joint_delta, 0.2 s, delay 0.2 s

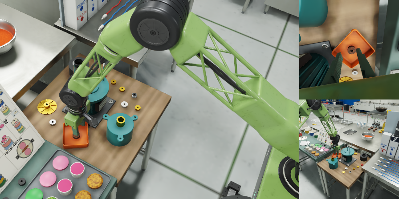R joints -10 54 101 0 26 5, 869 151 54, 0 0 -100, -9 100 0, 40. Torso joints 681. Base. Camera 417 722 1190, 19 -59 -78, -88 -45 12

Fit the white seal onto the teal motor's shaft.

R537436582501483400500 B500500500
